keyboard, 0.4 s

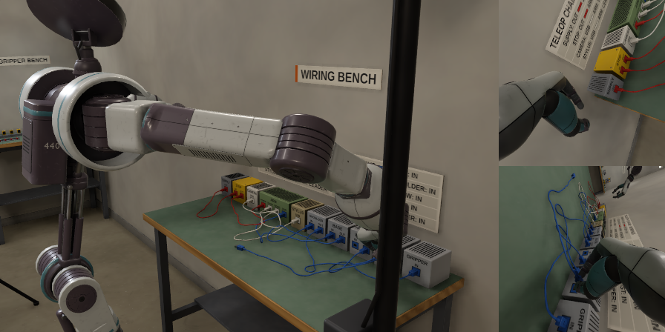R 405 651 1299, 51 78 37, -57 -2 82, 2, tips 22 42 153, 24 74 155, 9 56 78. L -217 537 2162, -2 92 38, -100 0 -5, 14, tips 21 -34 153, 23 -83 155, 9 -54 93. Base. Camera 739, 0 27 96, 100 2 0

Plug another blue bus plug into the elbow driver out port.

R> d1 f28 w5 i4 q1 l5 x2 thumb 0 4 -1 index 1 -3 -2 middle 0 0 1
